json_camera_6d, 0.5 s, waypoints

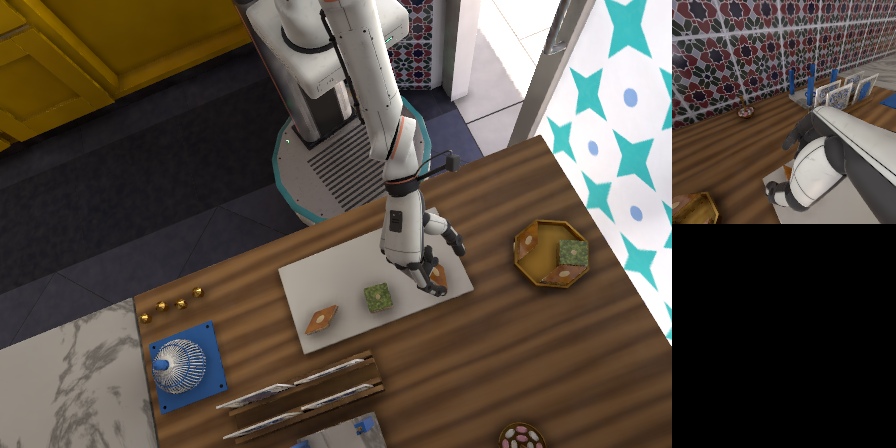R 227 91 900, 69 50 53, -47 86 -20, 43, tips 22 22 176, 22 111 178, 9 62 105, -14 57 94, -30 55 84. Base. Camera 1011, -18 -32 -93
{"arm": {"position": [0.227, 0.091, 0.900], "rotation": [0.560, 0.109, -0.822, -0.466, 0.861, -0.203], "gripper": 0.043, "thumb": [0.022, 0.022, 0.176], "index": [0.022, 0.111, 0.178], "middle": [0.009, 0.062, 0.105], "ring": [-0.014, 0.057, 0.094], "little": [-0.030, 0.055, 0.084]}, "base": [0.000, 0.000, 0.000]}

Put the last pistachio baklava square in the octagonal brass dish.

{"arm": {"position": [0.116, 0.098, 0.924], "rotation": [0.257, 0.410, -0.875, -0.860, 0.509, -0.014], "gripper": 0.043, "thumb": [0.022, 0.022, 0.176], "index": [0.022, 0.110, 0.178], "middle": [0.009, 0.061, 0.105], "ring": [-0.014, 0.058, 0.094], "little": [-0.030, 0.056, 0.084]}, "base": [0.000, 0.000, 0.000]}
